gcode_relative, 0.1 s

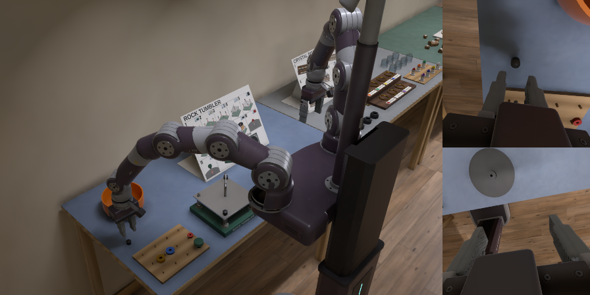R 283 -342 307, -1 0 -100, 0 -100 0, 94. L 491 429 73, -1 -1 -100, -7 -100 1, 31. Base. Camera -534 1012 1219, 57 -59 -57, -72 -70 0

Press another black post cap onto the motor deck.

T2 G91 G1 X0.3 Y1.7 Z-5.3
